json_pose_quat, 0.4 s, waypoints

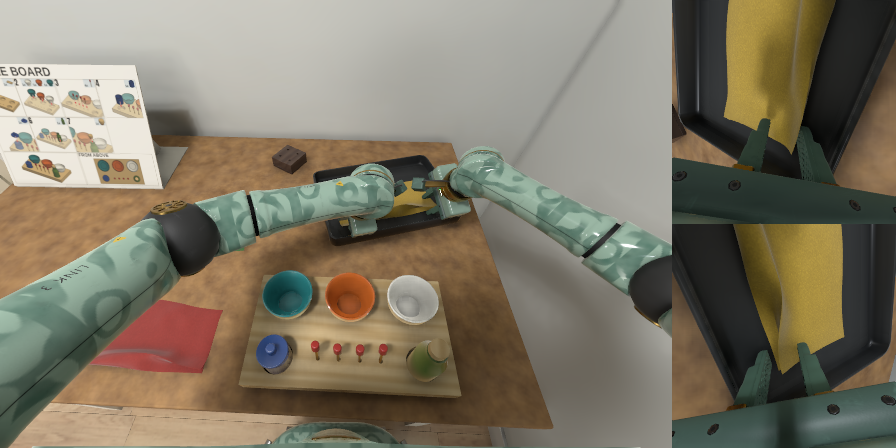R 625 -238 28, 45 11 -89, 86 22 46, 32. L 575 -37 30, 45 10 -88, -86 -20 -47, 32. Base. Head 0 52. Camera 151 0 544, 62 0 -78, 0 -100 0
{"right": {"position": [0.625, -0.238, 0.028], "rotation": [0.149, 0.597, 0.766, 0.185], "gripper": 0.032}, "left": {"position": [0.575, -0.037, 0.030], "rotation": [0.186, -0.760, 0.604, -0.151], "gripper": 0.032}, "base": [0.000, 0.000, 0.000], "head": [0.001, 0.901]}

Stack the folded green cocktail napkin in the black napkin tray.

{"right": {"position": [0.609, -0.242, 0.100], "rotation": [0.118, 0.604, 0.774, 0.148]}, "left": {"position": [0.559, -0.041, 0.101], "rotation": [0.148, -0.768, 0.612, -0.118]}}
